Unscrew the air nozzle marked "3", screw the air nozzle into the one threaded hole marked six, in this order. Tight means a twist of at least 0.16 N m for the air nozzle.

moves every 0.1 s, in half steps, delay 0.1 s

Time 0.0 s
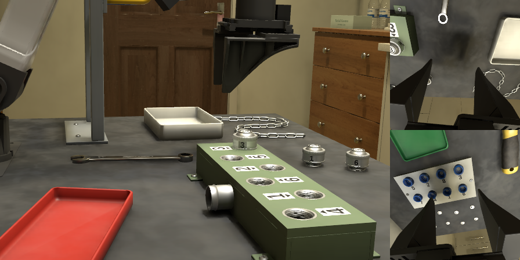C512 R534526307497600500483499598075 L509527452498600499482500598075

hold
L501500496500512500500
L503500479498556499500
L509502450500624497500
L522502413500690494500
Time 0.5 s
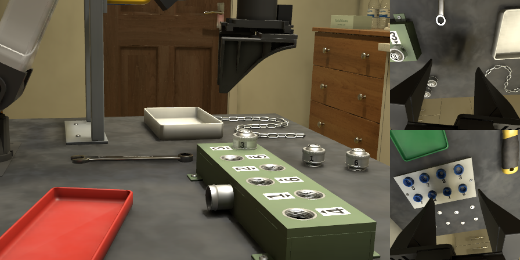C512 R534526307497600500483499598075 L510528446498600499536501593075

L534498389501718493500
L536494383501706493500
L523492406500648494500
L509492447501578496500
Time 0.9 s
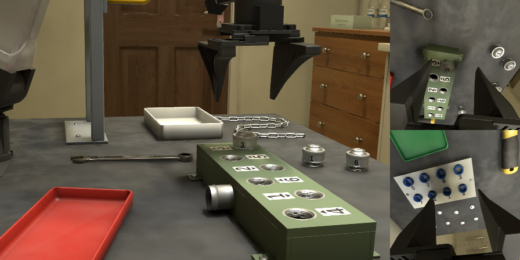C512 R534526307497600500483499599075 L516529428501600499600499506075

hold
L498494496501506498500
hold
L500496500501502498494
L498500499501512498500
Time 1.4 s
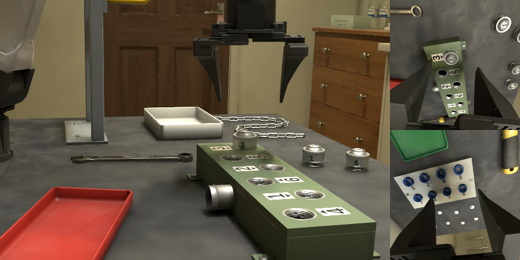C512 R534526307497600500483499598075 L516528425501600499600499495075

L495506493500526500493
L492514491500536500500
L494520489498538499495
L495522490498538499500
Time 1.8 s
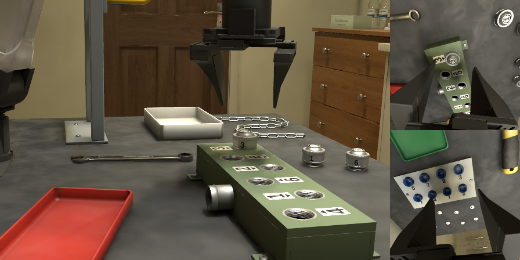C512 R534526307497600500483499598075 L515531424500600499598500478059

L497522492497538500494
L498524493497538500500
L497526495497538500494
L498524496496538499500
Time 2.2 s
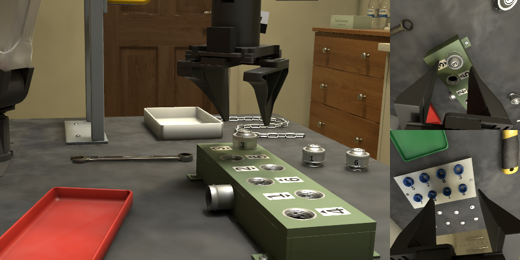C512 R534526307497600500483499598075 L515537423499600499588501452047

L498520496497538497500
L498516499497528497500
L499512502
L502506501
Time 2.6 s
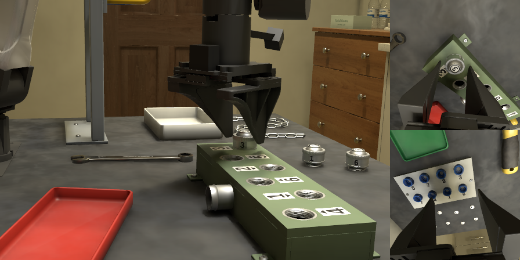C512 R534526307497600500483499598075 L514541423498600498578500437047

hold
hold
L499498502500500500480
hold
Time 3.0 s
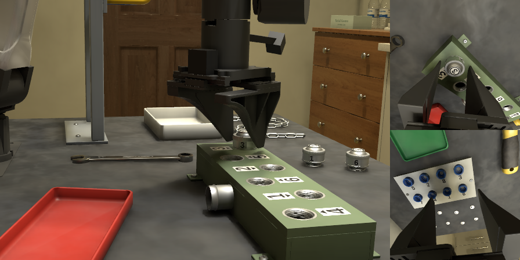C512 R534526307497600500483499598075 L514542423498600498577500437031

hold
L502498501498500499492
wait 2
L500498500498498499504
L502498501498478499500
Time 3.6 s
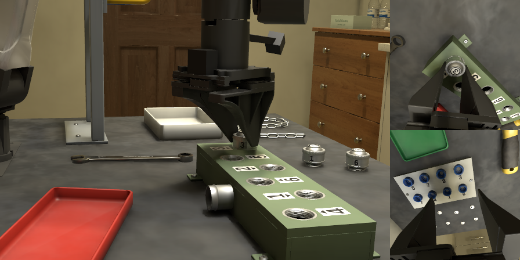C512 R534526307497600500483499598075 L514542423498600498577500437031

L502496501500450500500
L503496503500412503500
L502496501500386503500
L503496500502376501500
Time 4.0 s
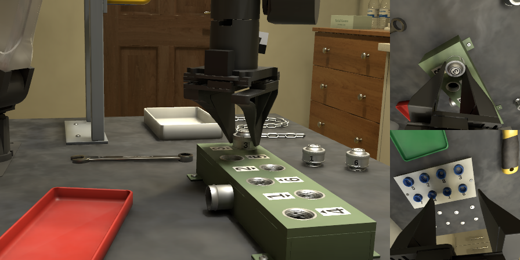C512 R534526307497600500483499598075 L514542423498600497599501488031

L503496500502372501500
L503496500502372501500
L503496500502372504500
L503496500502374504500
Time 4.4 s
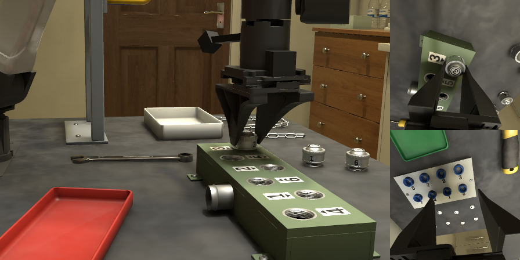C512 R534526307497600500483499599075 L515541423499600497581503558031

L501496498502374504500
L503496500502376504500
L503496500502374504500
L504496498500374503500
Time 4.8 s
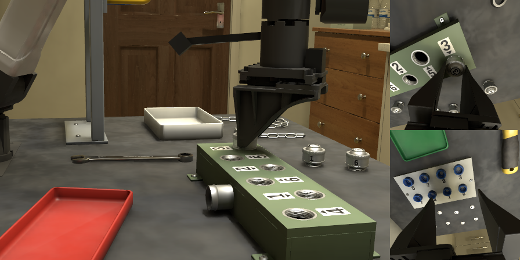C512 R534526307497600500483499598075 L515541423499600498511503599031

L504496498500374503500
L501496498500378503500
L501496498500378503500
L501496498499376502500
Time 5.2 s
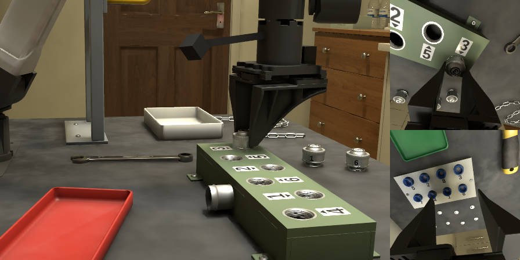C512 R534526307497600500483499598075 L516541423499600498426500568031

L501496498499376502500
L501496498499376502500
L502496501499378502500
L502496501500392500500
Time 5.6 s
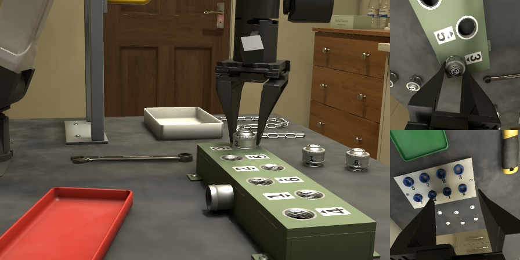C512 R534526307497600500483499598075 L516541423498600498400498492031

L501496498500410500500
L503496500498442499500
L504496501500474497500
hold
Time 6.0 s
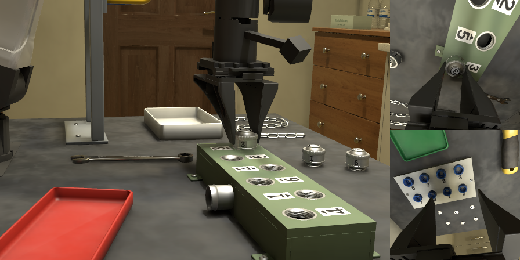C512 R534526307497600500483499598075 L515541423498600497408497460031

hold
L503494500498498496514
hold
hold
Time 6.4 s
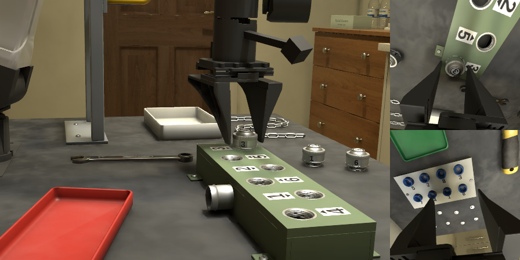C512 R534526307497600500483499598075 L515541423498600497408497460045

hold
L504496498500508497500
L504494498500534497500
L505494497498564496500
L508496497498594496500
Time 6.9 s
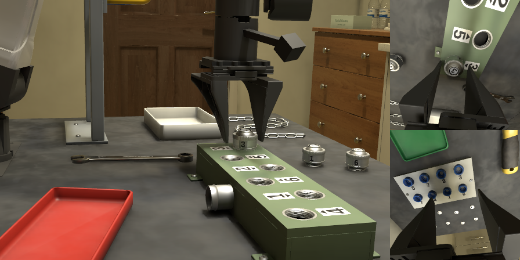C512 R534526307497600500483499598075 L515540423499600497402499481045

L504502498500612497500
L502504501500618497500
L499504502500620497500
L498504499500622497500
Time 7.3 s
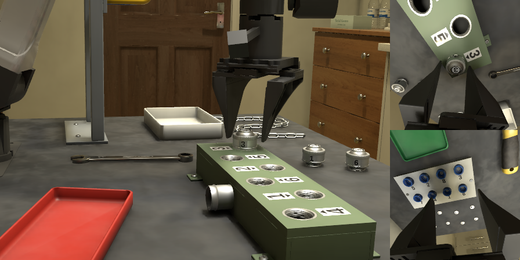C512 R534526307497600500483499599075 L516540423500600497423502563045

L498504496500624497500
L498504496500622497500
L498504499500622497500
L498504499500622497500
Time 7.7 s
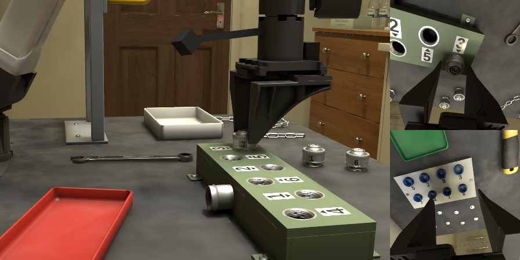C512 R534526307497600500483499598075 L515540422500600497485503599045

L500504500501624498500
L499504502501624498500
L499504502498622499500
L496504502498624499500
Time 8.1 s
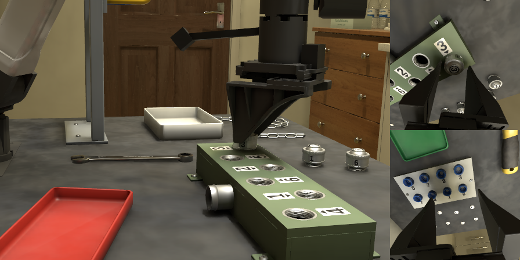C512 R534526307497600500483499598075 L515541423499600497563503578045

L496500502500624497500
L497494500500622494500
L500492500497620495500
L500492500497622495500
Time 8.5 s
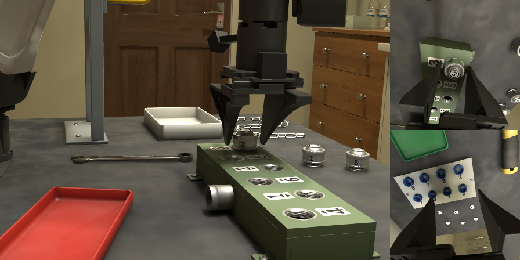C512 R534526307497600500483499599075 L515541423497600497600503495045

L500494500497616495500
L498496499498600496500
L500496497498572496500
L500496497500540497500
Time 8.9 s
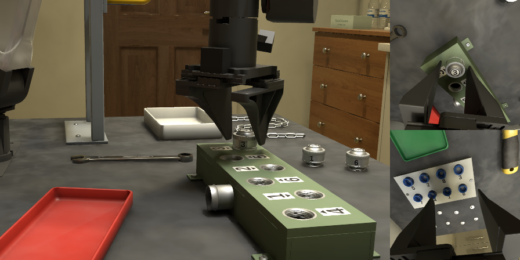C512 R534526307497600500483499598075 L515541423498600498580500440045

hold
hold
L500496503500500497482
hold
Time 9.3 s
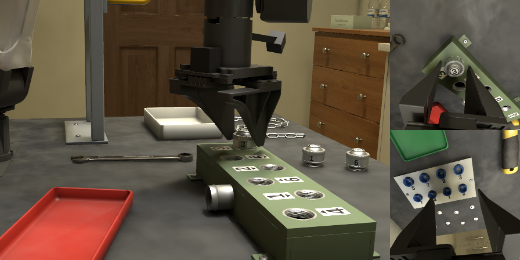C512 R534526307497600500483499599075 L514541423498600498578500438033

hold
L502494501498502499492
hold
hold
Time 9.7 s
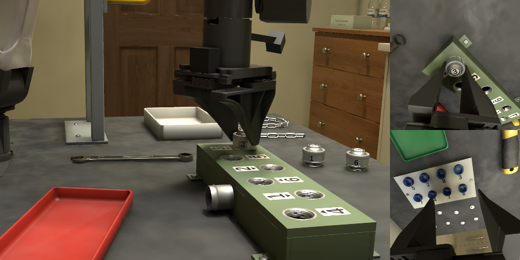C512 R534526307497600500483499598075 L514541423497600498578500438031

L503494500500490497504
L501496498501466498500
L502498501500434500500
L502498501502404501500
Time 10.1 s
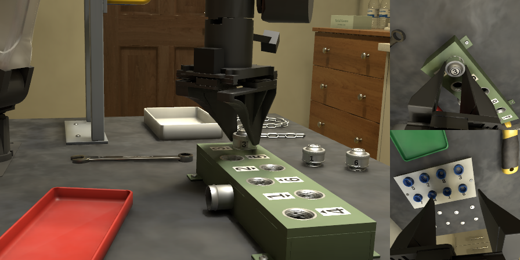C512 R534526307497600500483499598075 L514541423498600497589500455031

L501498498503386503500
L501498498503376503500
L503498497503374503500
L503498497503376503500
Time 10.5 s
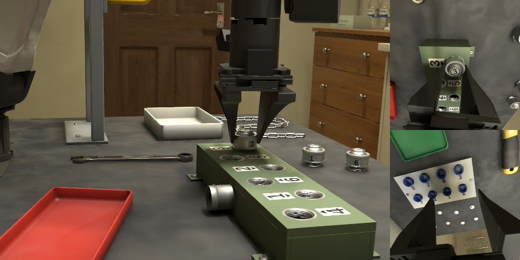C512 R534526307497600500483499599075 L514541423499600498595502533031

L503498497503376503500
L503498497502376504500
L503498497500374503500
L504498498502374501500
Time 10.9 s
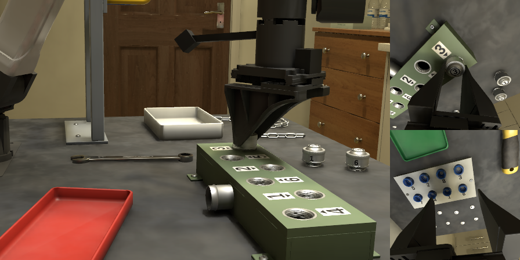C512 R534526307497600500483499598075 L515541423499600497540503592031

L504498498502376504500
L504498498500376506500
L504498498502376504500
L504498498500376503500
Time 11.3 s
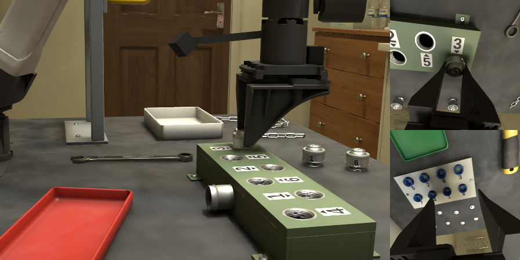C512 R534526307497600500483499598075 L515540422498600498459502591031

L503498500500376503500
L503498500502378501500
L503498500502376501500
L504498501502374501500
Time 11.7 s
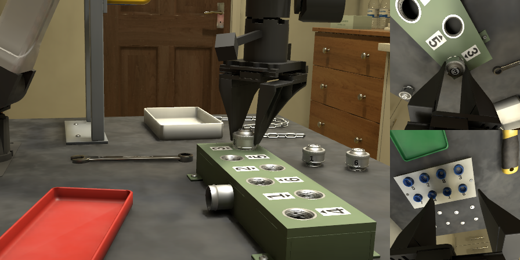C512 R534526307497600500483499598075 L516540423498600497405499531031

L504498501502382501500
L503498503500400500500
L503498503501426498500
L503498503501460498500
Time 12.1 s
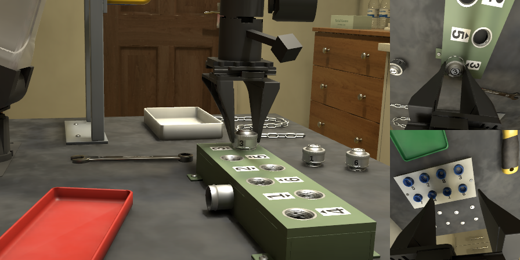C512 R534526307497600500483499598075 L516540423498600497406497466031

hold
hold
L503498500500496497514
hold
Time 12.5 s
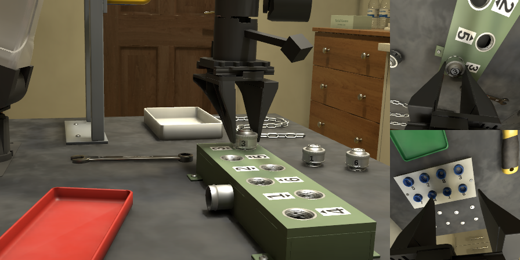C512 R534526307497600500483499599075 L516541423498600497408497460044

hold
L503496500
L503496500500500497500
L504494498501520496500
L503492497501548496500
L504492498500582494500
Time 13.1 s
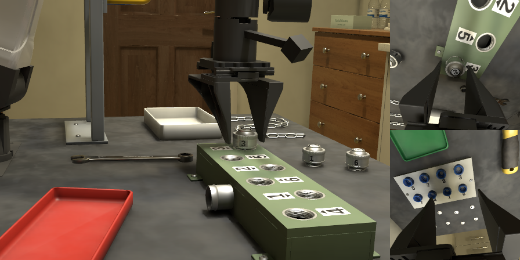C512 R534526307497600500483499599075 L515540423498600497406498467045

L505498497498606496500
L503504500500618497500
L502504501500620497500
L499502502500622497500
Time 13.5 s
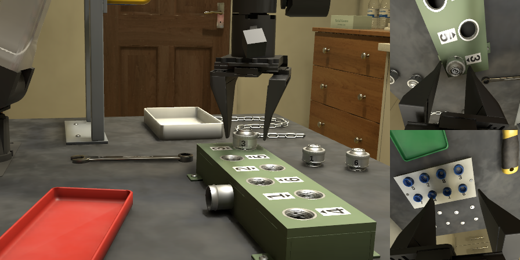C512 R534526307497600500483499598075 L516539422500600497407501537045

L500502497500622497500
L498504496500624497500
L498504496498624499500
L497504497500622500500
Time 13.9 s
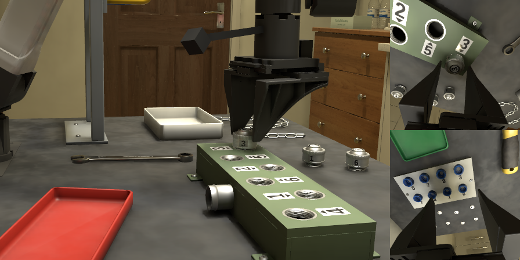C512 R534526307497600500483499598075 L515539422500600497465503594045

L498504499500622497500
L498504499500622497500
L497504500500622497500
L496504502500622497500
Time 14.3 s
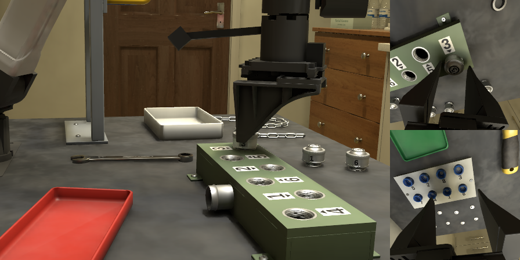C512 R534526307497600500483499599075 L515540422499600497545503589045

L496500502500622497500
L499494502498622496500
L500492500497624495500
L502492501497622495500
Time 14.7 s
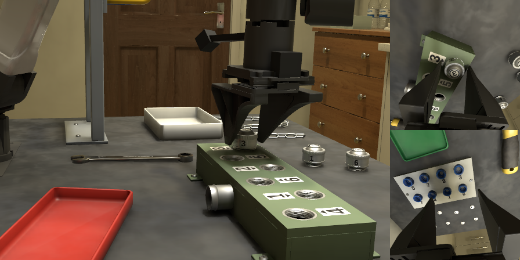C512 R534526307497600500483499598075 L514541423497600498599503516045

L502494501497622495500
L500496500497606495500
L498496499498588496500
L500496497498554496500
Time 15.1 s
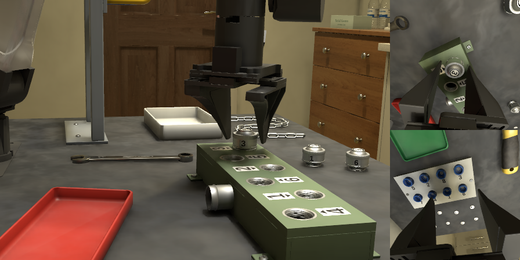C512 R534526307497600500483499599075 L515541424498600497588501452045

L500496497500526497500
L500496500
L500496503500502497482
hold
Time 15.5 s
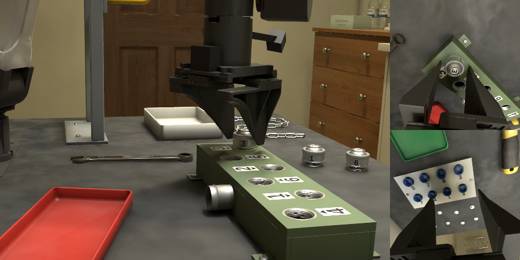C512 R534526307497600500483499598075 L515541423498600498578500438045

hold
L502496501498500499492
hold
hold
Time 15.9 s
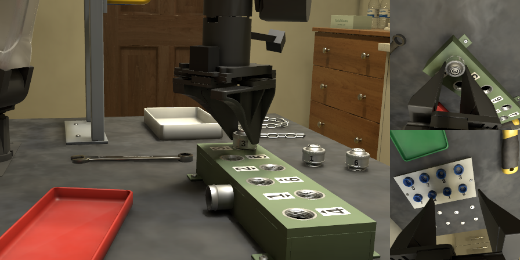C512 R534526307497600500483499599075 L514541423498600498578500438031

L503494500500498497504
L503496500501478498500
L502498501500450500500
L502498501502418501500
L501500498502392501500
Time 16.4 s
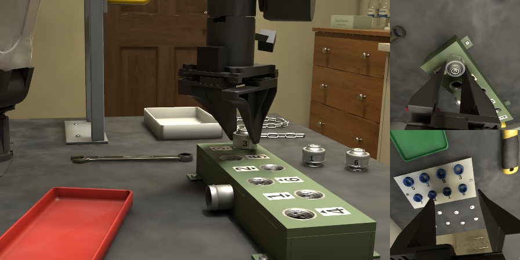C512 R534526307497600500483499598075 L514541423498600497596501471031

L500500500503380503500
L501500498503376503500
L500500497502376504500
L501500496502374504500
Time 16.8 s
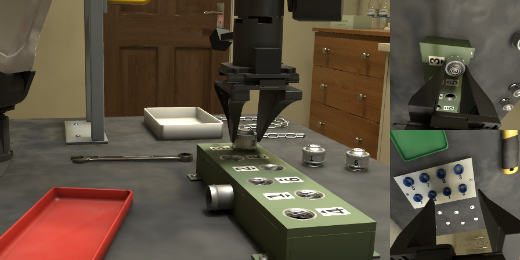C512 R534526307497600500483499599075 L515541423499600497591502541031

L503500497502374504500
L503500497502376504500
L503500497502374504500
L503500497502376504500
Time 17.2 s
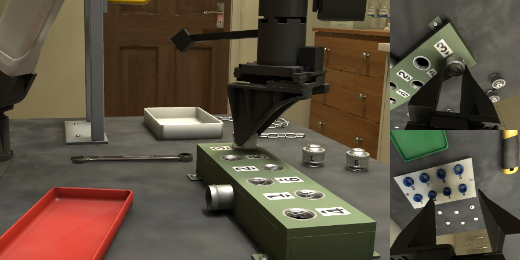C512 R534526307497600500483499599075 L515540423499600498530502595031

L503500497499378504500
L503500497499376504500
L503500497499376504500
L501500498500376503500
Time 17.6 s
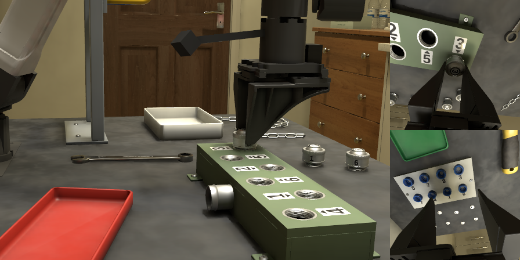C512 R534526307497600500483499598075 L516540423499600498441501581031

L501500498500378503500
L503500500500376503500
L503500500499374502500
L503500500500376500500
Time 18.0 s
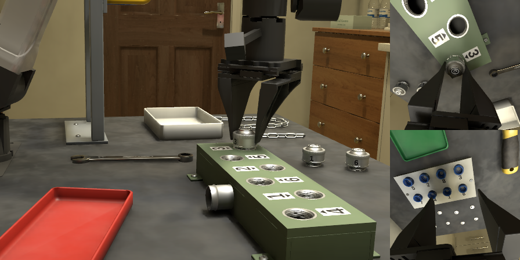C512 R534526307497600500483499599075 L516540423498600498401499511031

L503500500500390500500
L503500503500410500500
L503500503500444500500
hold
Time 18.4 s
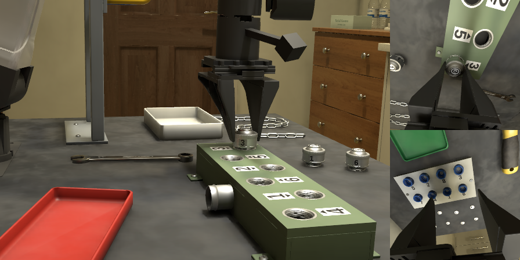C512 R534526307497600500483499598075 L515540423498600497408497461031

L504498501500492497500
hold
L503498500500496497514
hold
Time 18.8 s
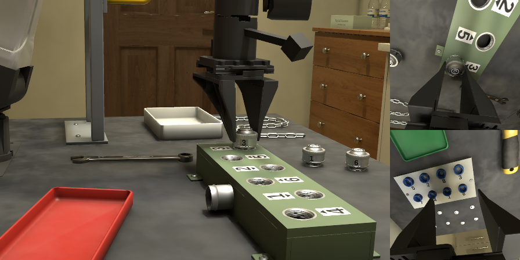C512 R534526307497600500483499599075 L515540423498600497408497460045

L504498501
hold
L504498498500500497500
L504496498500520497500
L504494498498548496500
